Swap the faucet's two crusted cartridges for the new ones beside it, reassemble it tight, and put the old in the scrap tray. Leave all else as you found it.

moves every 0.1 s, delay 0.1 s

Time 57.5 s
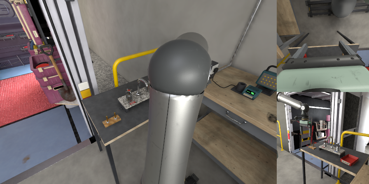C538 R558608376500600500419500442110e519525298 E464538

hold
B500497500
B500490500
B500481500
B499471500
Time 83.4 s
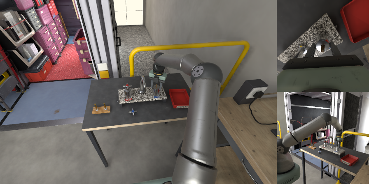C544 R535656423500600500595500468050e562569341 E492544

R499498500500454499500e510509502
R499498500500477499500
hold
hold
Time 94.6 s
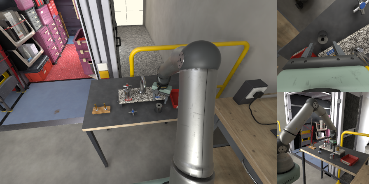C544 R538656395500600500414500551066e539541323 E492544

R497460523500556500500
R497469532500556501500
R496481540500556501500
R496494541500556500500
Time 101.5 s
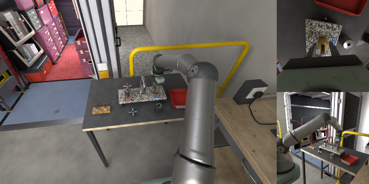C544 R535659423500600500526500403044e558568342 E492544

R500500500500555500500
R500500500500555500500
R500500500501556500500
R500499500500555500500e489495498
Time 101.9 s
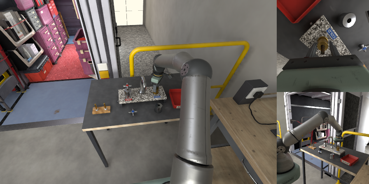C544 R535659423500600500453500412044e552565342 E492544

R500500500500555500500
R501500500500556500500
R499500500500556500500
R500500500500555500500
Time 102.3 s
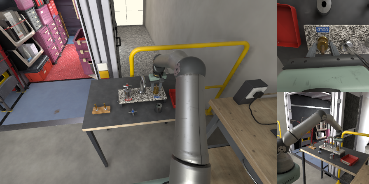C544 R535659423500600500401500489044e546562341 E492544

R500500500500555500500
R500500499500555500500
R500500500500555500500
R500500500501556500500
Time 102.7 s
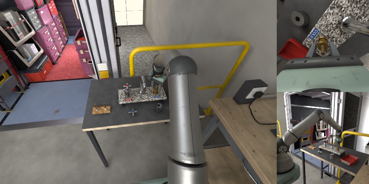C544 R535659423500600500427500568044e538561341 E492544

R500500500501556500500e489499499
R500500500500556500500
R501500500500555501500
R500500500500555500500
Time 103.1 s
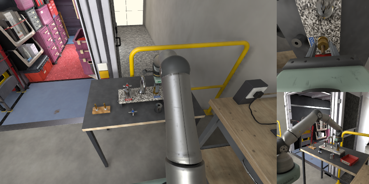C544 R535659423500600500504500600044e532561341 E492544

R500500500500555500500
R500500500500556500500
R500500500500556500500
R500500500500555500500
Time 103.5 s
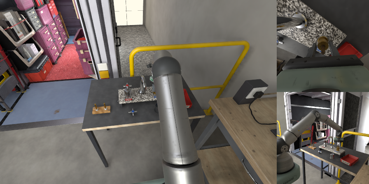C544 R535659423500600500578500562044e525562341 E492544

R500500500500548500500
R500500500501534500500
R500500500500519500460
R500500500500508500460
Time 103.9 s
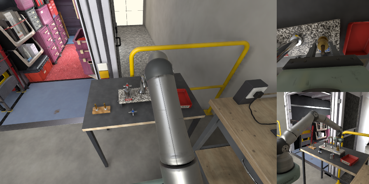C544 R535659423500600500600500504044e520564341 E492544

R500500500500502499461
R500500500
R500500500500488500500
R500500500500465500500
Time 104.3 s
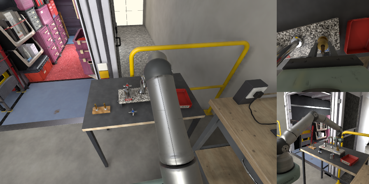C544 R535659423500600500600500502035e519564341 E492544

R500499500500449500500
R500499500500444500500
R499499500500443500500
R499499500500443500500
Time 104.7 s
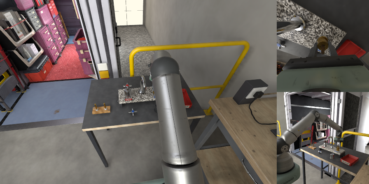C544 R535659423500600500570500571035e524562341 E492544

R499499500500443500500e518497500
R499499500500443500500
R499499500500443500500
R499499499500443500500
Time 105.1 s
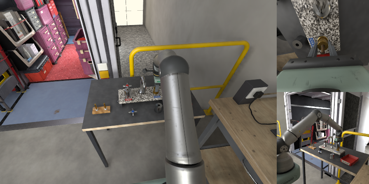C544 R535659423500600500490500599035e531561341 E492544

R499499499500443500500
R499499499500443500500
R499499499499443500500
R499499499499443500500
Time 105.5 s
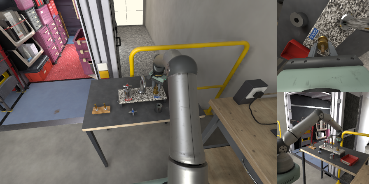C544 R535659423500600501417500556035e538561341 E492544

R499499499499443500500
R499499499499443500500e517504501
R499498499499443500500
R499498499500444500500
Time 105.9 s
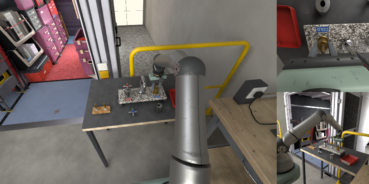C544 R535659423500600500402500482035e545562341 E492544

R500498499500443499500
R500498499500443499500
R500498499500443500500
R500498499500443500500e517507500
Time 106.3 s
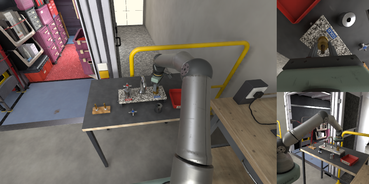C544 R535659423500600500461500408035e552564341 E492544

R500498499500443499500
R500498499500443500500
R500498500500443500500
R500498500500444500500
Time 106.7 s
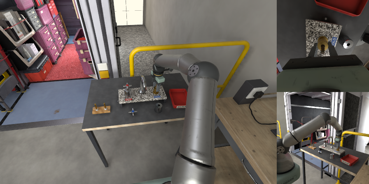C544 R535658423500600500546500411035e558567341 E492544

R499498500500444500500
R499498500500443500500
R499498500500443500500e514511501
R499498500500443500500
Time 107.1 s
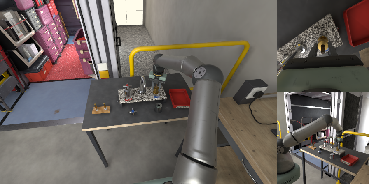C544 R535658423500600500598500478035e563571342 E492544

R499498500500454500500
R499498500500477500500
R499498500500494500500
hold
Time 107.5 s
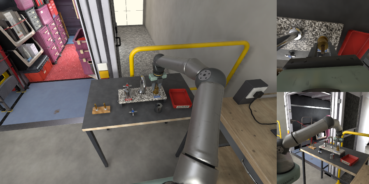C544 R535658423500600500595500531035e567574342 E492544

hold
R499498500500500500510
R499498500500500500509
hold
hold
